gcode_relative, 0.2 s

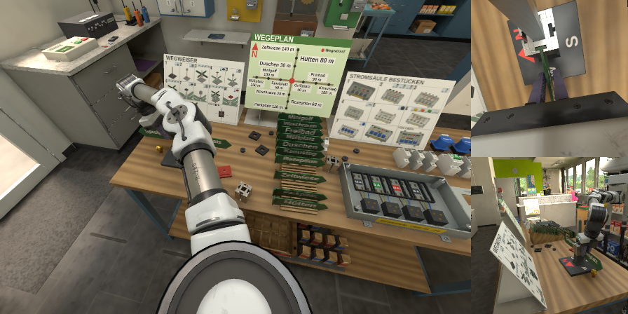R 832 273 925, -7 -34 -94, -98 22 0, 15. Base. Camera 247 -1 1463, 65 -1 -76, -2 -100 0

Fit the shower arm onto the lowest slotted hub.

G4 P0
